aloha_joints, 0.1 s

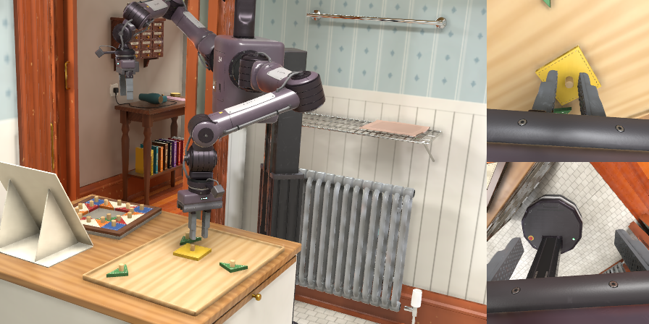R joints -41 142 60 114 -76 38 154, 423 -160 338, -4 3 -100, 10 -99 -4, 110. L joints 92 102 -113 105 -69 -6 15, 295 515 71, 0 0 -100, 97 23 0, 24. Torso joints 785. Base. Camera 631 2052 682, -27 -93 -25, -96 27 5
[1.605, 1.787, -1.973, 1.840, -1.211, -0.101, 0.266, 0.22, -0.710, 2.472, 1.041, 1.986, -1.334, 0.656, 2.687, 1.00, 0.785, 0.000, 0.000, 0.000]

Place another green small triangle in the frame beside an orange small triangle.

[1.637, 1.883, -1.988, 1.759, -1.222, -0.082, 0.236, 0.22, -0.711, 2.473, 1.040, 1.985, -1.334, 0.656, 2.687, 1.00, 0.785, 0.000, 0.000, 0.000]
